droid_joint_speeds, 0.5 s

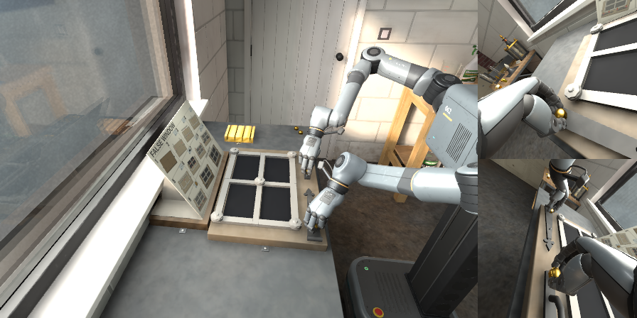R joints 91 65 -104 115 92 -24 0, 547 -64 42, 1 2 -100, 42 91 2, 18, tips 17 28 124, 25 63 125, 6 63 125, -14 42 56. L joints 87 67 -108 123 51 -82 134, 550 221 30, 2 2 -100, -64 -77 -2, 17, tips 17 -28 123, 25 -62 125, 6 -61 124, -14 -43 56. Torso joints 671. Base. Camera 703 862 718, 12 -81 -57, -99 -13 -1

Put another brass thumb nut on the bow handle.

[0.00, 0.01, 0.01, 0.01, 0.01, -0.01, -0.01, 0.97, 0.000, 0.000, 0.000, 0.000, 0.000, 0.000, 0.000, 0.000, 0.000, 0.000, 0.000, 0.000, -0.69, 0.00, 0.76, -0.02, -0.24, -0.34, -0.28, 1.00, 0.003, -0.022, -0.013, -0.002, 0.014, -0.006, 0.000, 0.014, -0.006, 0.000, 0.000, 0.000, -0.005, 0.000, 0.000, 0.000]
